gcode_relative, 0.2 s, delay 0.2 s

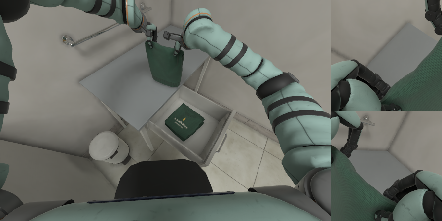R 609 -73 433, 20 29 -94, 96 -24 13, 11, tips 13 36 103, 18 58 105, 4 61 104. L 683 28 434, 13 -4 -99, -84 53 -13, 8, tips 12 -28 105, 16 -48 105, 4 -50 105. Base. Head -3 52. Camera 139 -4 732, 50 -3 -86, -5 -100 1

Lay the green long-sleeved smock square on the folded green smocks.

T1 G91 G1 X-10.2 Y-13.6 Z0.6 A-0.8 B-1.0 C-1.0 S0.0
T2 G91 G1 X-8.8 Y-14.9 Z0.2 A-0.9 B-1.3 C-0.8 S0.0
